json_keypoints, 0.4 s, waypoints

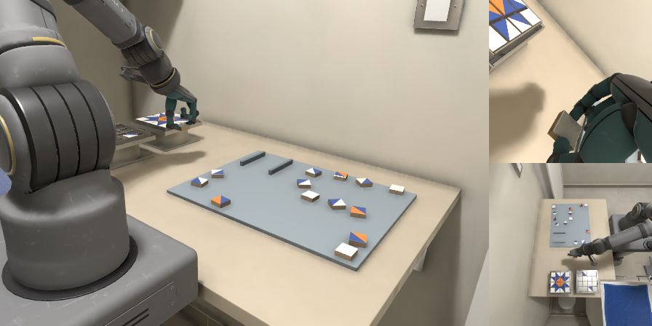R 464 239 89, 0 0 -100, 100 -6 0, 13, tips 14 21 91, 14 55 92, 5 38 53. Base. Camera -129 -400 346, 74 57 -36, 62 -78 3
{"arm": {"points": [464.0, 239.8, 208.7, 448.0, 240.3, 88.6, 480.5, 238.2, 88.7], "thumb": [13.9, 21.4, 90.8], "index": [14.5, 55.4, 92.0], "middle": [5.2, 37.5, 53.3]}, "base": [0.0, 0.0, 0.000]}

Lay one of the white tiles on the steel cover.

{"arm": {"points": [434.8, 335.9, 204.0, 424.9, 335.7, 84.0, 444.9, 335.6, 84.1], "thumb": [13.7, 26.3, 88.7], "index": [15.7, 48.2, 89.0], "middle": [5.2, 37.6, 53.3]}, "base": [0.1, 0.1, -0.001]}
